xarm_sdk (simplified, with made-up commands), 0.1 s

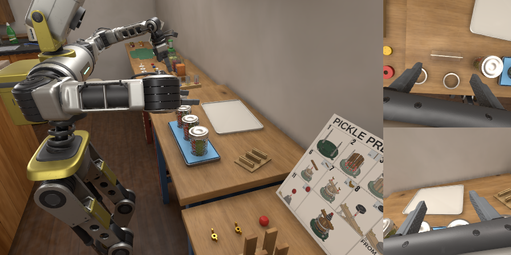R 452 24 1051, 93 28 -24, 28 -96 -3, 82. L 404 420 1061, 29 0 -96, 0 -100 0, 92. Base. Camera 333 -821 1413, 12 86 -50, 99 -16 -3
right.set_servo_cartesian([451.8, 24.0, 1050.9, -172.7, -76.1, 9.2])
right.set_gripper_position(634)
left.set_servo_cartesian([403.8, 420.2, 1061.5, -179.9, -16.6, 0.0])
left.set_gripper_position(712)
base.move(0.0, 0.0, 0.0)

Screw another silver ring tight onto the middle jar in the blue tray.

right.set_servo_cartesian([446.8, 18.6, 1045.1, -177.7, -75.4, 12.0])
left.set_servo_cartesian([403.9, 420.1, 1061.9, -179.9, -16.7, 0.0])
base.move(0.0, -0.1, 0.0)
